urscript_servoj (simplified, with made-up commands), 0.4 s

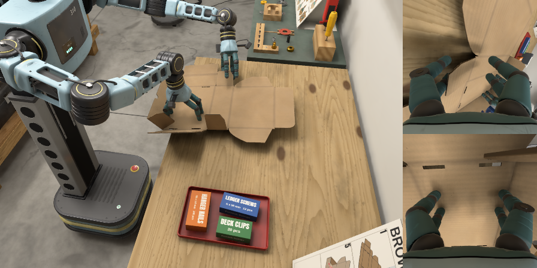R joints 83 23 -96 92 -106 78 71, 495 -45 870, 16 0 -99, -99 -1 -16, 100, tips 18 -58 130, 19 58 131, -19 58 131, -19 -58 130. L joints 61 33 -53 56 -84 72 -65, 630 170 903, 18 -64 -75, 20 -72 67, 63, tips 19 40 131, 19 -40 131, -19 -41 131, -19 40 131. Torso joints 687. Base. Camera 735 -869 1675, -15 67 -73, 98 19 -2
right: servoj([1.4412, 0.4029, -1.6778, 1.6066, -1.8478, 1.3637, 1.2384])
right: rq_move(28)
right: set_thumb([0.018, -0.058, 0.130])
right: set_index([0.019, 0.058, 0.131])
right: set_middle([-0.019, 0.058, 0.131])
right: set_ring([-0.019, -0.058, 0.130])
left: servoj([1.0620, 0.5755, -0.9277, 0.9851, -1.4626, 1.2496, -1.1343])
left: rq_move(110)
left: set_thumb([0.019, 0.040, 0.131])
left: set_index([0.019, -0.040, 0.131])
left: set_middle([-0.019, -0.041, 0.131])
left: set_ring([-0.019, 0.040, 0.131])
set_torso([0.687])
set_base([0.000, 0.000, 0.0000])

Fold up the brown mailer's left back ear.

right: servoj([1.4044, 0.3349, -1.6530, 1.4146, -1.7126, 1.4100, 1.0881])
right: rq_move(62)
right: set_thumb([0.019, -0.057, 0.131])
right: set_index([0.019, 0.055, 0.132])
right: set_middle([-0.019, 0.055, 0.132])
right: set_ring([-0.019, -0.057, 0.131])
left: servoj([1.1268, 0.5109, -0.9724, 1.0430, -1.5206, 1.2464, -0.9759])
left: set_middle([-0.019, -0.040, 0.131])
set_base([0.000, 0.000, -0.0001])
